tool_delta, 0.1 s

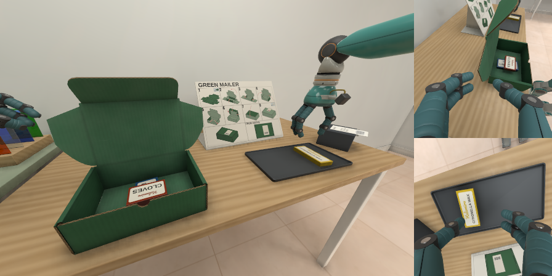R 352 169 441, 0 100 -1, -100 0 -9, 64, tips 0 -41 145, 12 40 147, -12 40 147. L -368 77 264, 62 65 43, 56 2 -83, 34, tips 0 26 145, 12 -25 147, -12 -25 147. Base. Head -19 24. Camera 1063, 0 40 92, 100 0 0

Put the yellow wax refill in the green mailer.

R487461502501500489501t500500500i500500500m500500500 L500500500500500500501t500500500i500499500m500500500 B500500500
